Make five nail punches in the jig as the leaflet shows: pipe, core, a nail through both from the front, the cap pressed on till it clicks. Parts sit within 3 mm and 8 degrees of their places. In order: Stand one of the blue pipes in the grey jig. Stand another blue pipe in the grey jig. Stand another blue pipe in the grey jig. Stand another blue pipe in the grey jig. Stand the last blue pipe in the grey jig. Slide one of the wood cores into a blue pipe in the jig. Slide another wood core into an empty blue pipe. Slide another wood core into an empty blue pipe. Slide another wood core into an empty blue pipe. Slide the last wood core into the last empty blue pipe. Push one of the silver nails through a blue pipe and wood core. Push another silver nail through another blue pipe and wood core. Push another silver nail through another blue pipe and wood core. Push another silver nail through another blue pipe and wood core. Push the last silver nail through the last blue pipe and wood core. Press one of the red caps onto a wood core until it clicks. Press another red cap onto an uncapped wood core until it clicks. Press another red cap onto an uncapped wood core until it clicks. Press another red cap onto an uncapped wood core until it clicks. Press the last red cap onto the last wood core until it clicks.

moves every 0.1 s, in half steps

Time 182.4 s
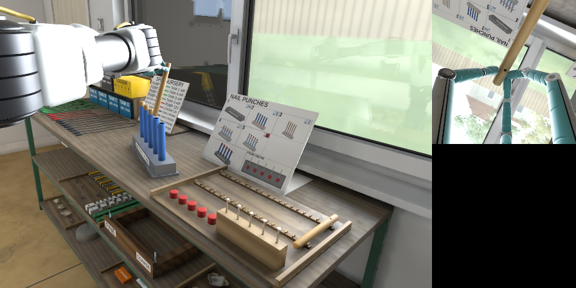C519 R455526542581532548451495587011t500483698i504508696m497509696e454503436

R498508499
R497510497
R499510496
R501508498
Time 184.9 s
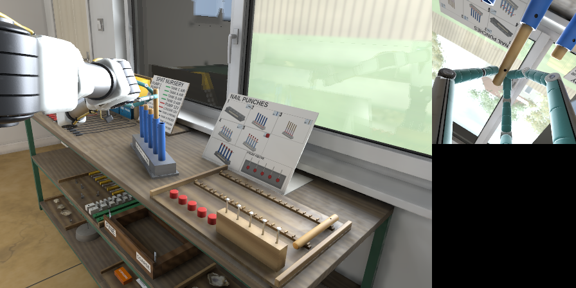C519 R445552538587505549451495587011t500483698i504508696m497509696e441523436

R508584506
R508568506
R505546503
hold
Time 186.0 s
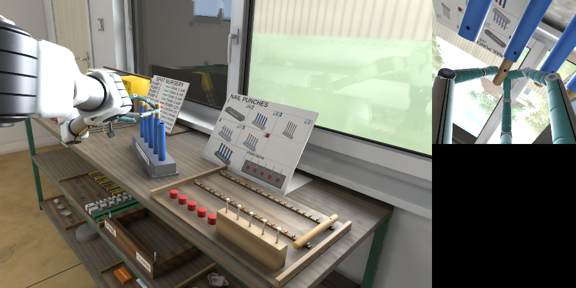C519 R446564539587505549451495587011t500483698i504508696m497509696e436531434

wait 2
R499496498
hold
Ri476480485m523479485
Rm522479485
Rt500522493i483485490m516484490
Rt500508498i496495497m504495497
Rt500499500i503500500m497500500
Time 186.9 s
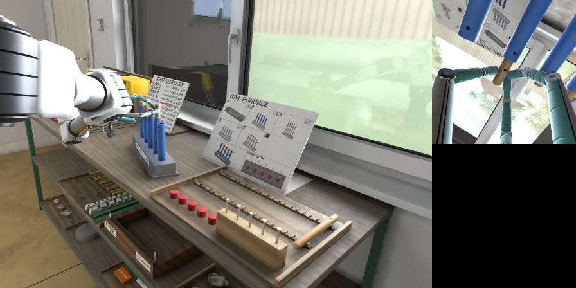C519 R446564539587505549451495587012t500483698i505508696m497509696e436531434

Ri504501500m496501500
Rt500498500i504501501m495501501
Rt500499500
Rt500494500i508503501m492503501
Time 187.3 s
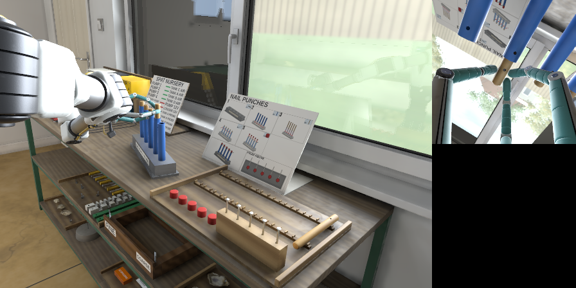C519 R446564539587505549451495587019t500480698i509510696m492510696e436531434

R497498497t500491501i512504502m485504502
Rt500492501i511503502m486503502
Rt500498501i508501502m492501502
Rt500502500m497500501
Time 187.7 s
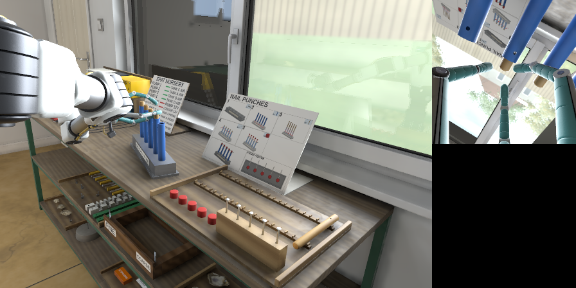C519 R446564539587505549451495587041t500471699i521513699m478514699e436531434

R492496494t500503500
R487496491
R487496491
R490496495
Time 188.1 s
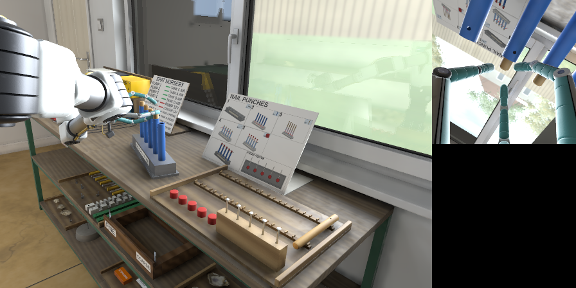C519 R445564538587505549451495587040t500474699i523513699m477514699e436531434

hold
hold
hold
R477492486
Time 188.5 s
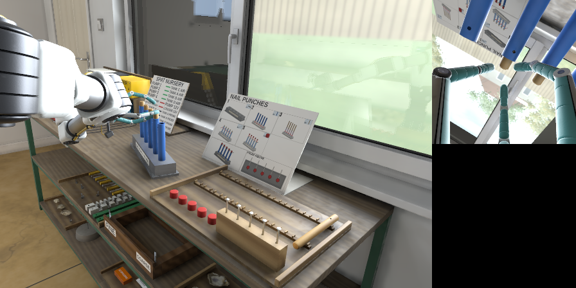C519 R444564538587505549451495587040t500474699i523513699m477514699e436532434

R459484475
R444454469
R447424470
R464398478
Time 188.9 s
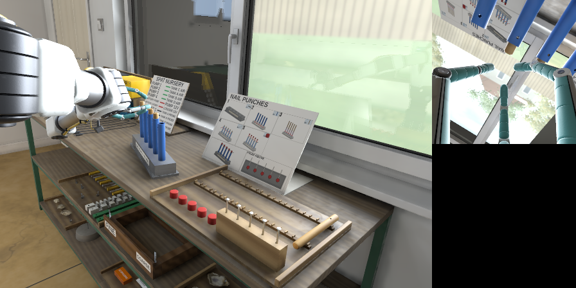C519 R437558534587505549451495587040t500474699i523513699m477514699e435529435

R481390487e516436512
R494400494
R497420497
R497450497
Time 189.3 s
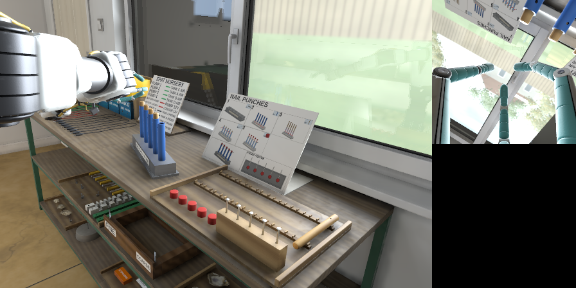C519 R435541533587505549451495587040t500474699i523513699m477514699e439519437

hold
hold
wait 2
R499496498
R506496498498500499500
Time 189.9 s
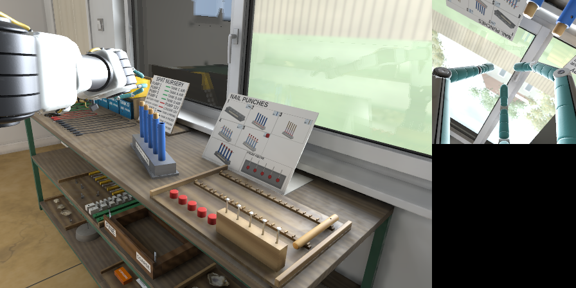C519 R435539533587505549451495587040t500474699i523513699m477514699e439518437

R520496498494502500500
R537494499487504500500
R556490499482508501500
R577486497476510503500e546472499
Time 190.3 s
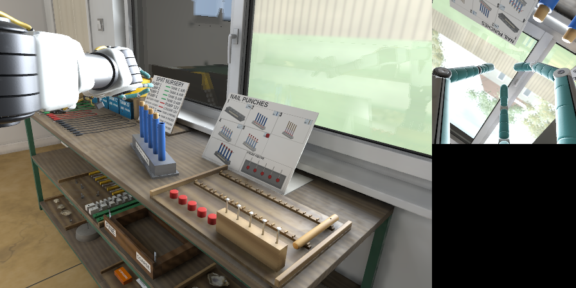C519 R442539533588509546454502589040t500474699i523513699m477514699e442517437

R592482495468510506500e560464496
R610478491462510507500e575458492
R623476485459510510500e581456490
R633470478456510513500e591452483
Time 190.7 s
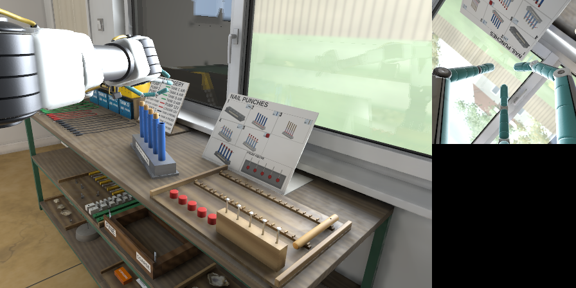C519 R461537531590521538458519589040t500474699i523513699m477514699e454510436

R641466469453508517500e601444473
R647462459450506520500e608440463
R649456448449502524500e614440455
R652454437447500527500e617442443
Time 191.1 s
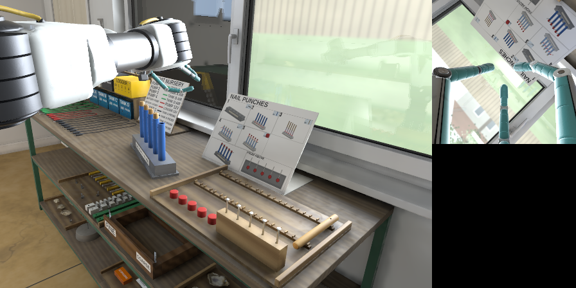C519 R485532524588540527457538582040t500474699i523513699m477514699e472500431

R652454424451498530500e619444432
R655458411456498534500e622446419
R655462398461498537500e622454406
R658470387466500540500e619464397
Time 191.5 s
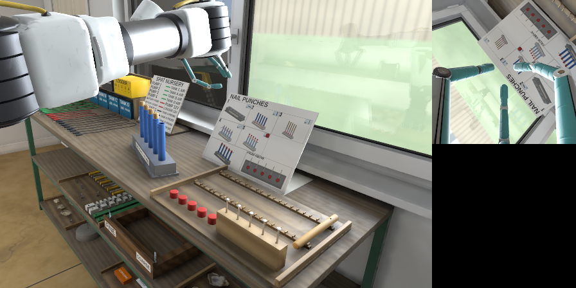C519 R510527509578561515448548570040t500474699i523513699m477514699e492491418

R658482374472504540500e614474388
R657492362477508542500e609480377
R649500352482512543500e599488373
R639508345486514544500e591500367
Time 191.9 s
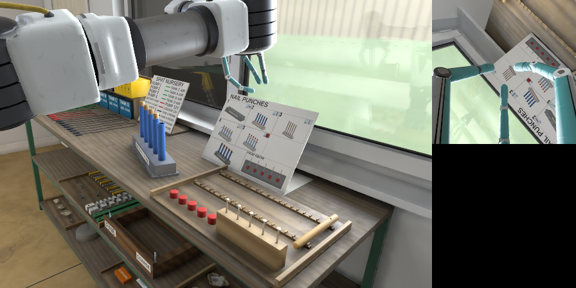C519 R535528486561579504440544567040t500474699i523513699m477513699e511487398

R625516340491514545500e582506364
R608522341495512545500e573516363
R592524342498512547500e562518360
R575524347501510546500e551526367
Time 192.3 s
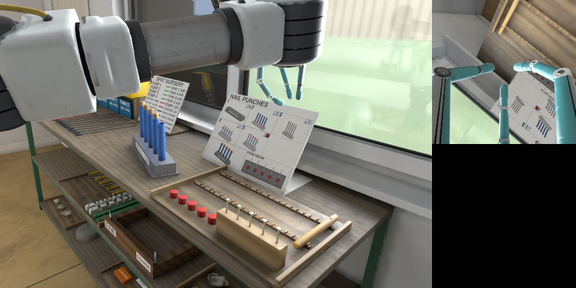C519 R552533460539592498435529570040t500474699i523513699m477513699e524489375

R558526355503508543500e541532368
R544528363507506542500e532536373
R532528373508504539500e523532384
R523526382509504537500
